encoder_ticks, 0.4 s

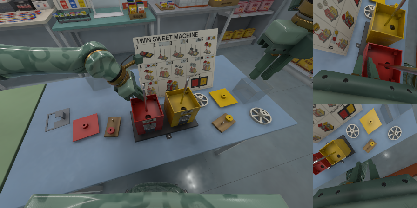R joints 130 63 -95 117 -114 125 15, 426 -287 293, 3 1 -100, -6 -100 -1, 21. L joints 106 41 -102 116 -106 58 -16, 478 55 139, 13 -49 -86, -97 -26 0, 14. Torso joints 253. Base. Head 0 54. Camera 176 0 498, 59 0 -81, 0 -100 0
3532,2761,964,3382,749,3475,2221,21,3255,2510,890,3363,841,2713,1867,14,253,0,0,2048,2049,2662

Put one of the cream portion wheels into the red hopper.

3368,2808,983,3429,722,3141,2040,29,3395,2592,904,3398,936,2905,1742,14,253,0,0,2048,2049,2662
